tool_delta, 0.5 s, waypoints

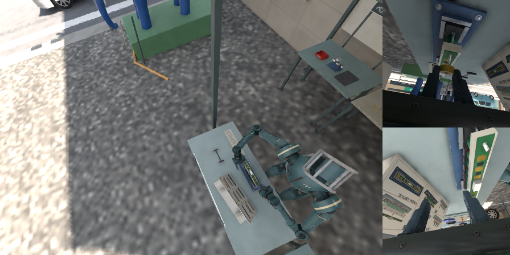R 291 1588 331, 22 79 -57, 93 1 37, 60. L 442 1617 172, -28 68 68, -93 -1 -38, 24. Base. Camera 1743, -11 89 44, 99 12 0

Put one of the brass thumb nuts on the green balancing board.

R500500500 L501502509500500500491 B500500500
